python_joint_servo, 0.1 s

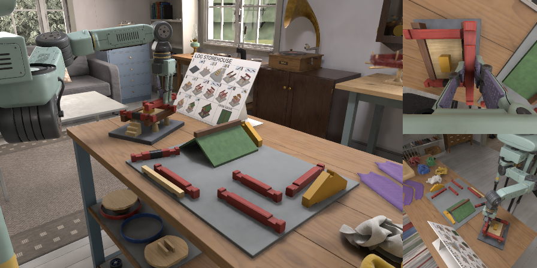R joints -70 107 86 82 74 96 -37, 730 267 940, -1 0 -100, 41 -91 0, 19. Torso joints 618. Base. Camera 112 -749 1253, 58 73 -37, 78 -62 0
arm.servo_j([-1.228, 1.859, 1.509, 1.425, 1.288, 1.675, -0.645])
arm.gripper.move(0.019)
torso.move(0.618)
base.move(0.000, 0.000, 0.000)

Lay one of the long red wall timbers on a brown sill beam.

arm.servo_j([-1.240, 1.853, 1.516, 1.423, 1.301, 1.664, -0.637])
arm.gripper.move(0.009)
